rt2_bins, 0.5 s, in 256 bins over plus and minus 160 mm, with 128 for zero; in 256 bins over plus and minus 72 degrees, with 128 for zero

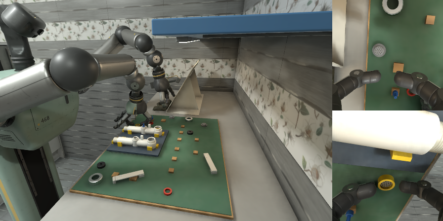R 386 189 17, -13 23 -96, -96 -28 7, 29, tips 0 -24 129, 23 99 132, 0 22 131, -23 103 129. L 513 288 91, 21 8 -98, 2 -100 -7, 16, tips 0 18 129, 23 -102 129, 0 -16 131, -23 -103 129. Base. Camera 684 -533 397, -20 91 -37, 98 20 -2

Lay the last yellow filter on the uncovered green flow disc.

0 128 128 128 128 128 128 222 128 133 128 128 127 129 128 122 128 128 128 128 128 128 128 128 128 128 222 128 128 128 128 128 128 128 128 128 128 128 128 128 128 128
